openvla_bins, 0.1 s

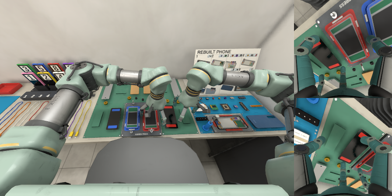R 195 74 534, 0 67 74, -100 3 -2, 99, tips 0 -58 147, 50 29 147, -50 29 147. L 44 87 538, 0 67 75, -100 3 -3, 128, tips 0 72 147, 62 -36 147, -62 -36 147. Base. Head 0 48. Camera 517, 0 -67 -75

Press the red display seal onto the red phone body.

128 128 128 128 128 128 178 128 128 128 128 128 128 128 128 128 130 124 132 128 129 127 231 128 128 128 128 128 128 128 128 128 128 128 128 128 128
